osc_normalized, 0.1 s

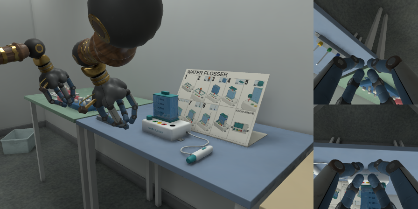R 512 -94 107, 47 -1 -88, 60 74 31, 20, tips 0 -20 179, 20 0 179, 0 19 179, -20 0 179. L 469 321 125, 44 10 -89, -90 3 -44, 16, tips 0 18 178, 18 0 179, 0 -18 179, -18 0 179. Base. Camera 33 -781 365, 66 71 -23, 73 -68 -1

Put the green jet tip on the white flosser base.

[0.072, -0.092, 0.033, -0.072, -0.008, 0.094, 0.51, 0.000, -0.035, -0.006, 0.038, 0.000, -0.001, 0.000, 0.032, -0.001, -0.039, 0.000, -0.001, 0.096, -0.066, 0.045, 0.054, -0.017, -0.131, 0.83, 0.000, 0.000, 0.000, 0.000, 0.000, 0.000, 0.000, 0.000, 0.000, 0.000, 0.000, 0.000, 0.000, 0.000, 0.000]
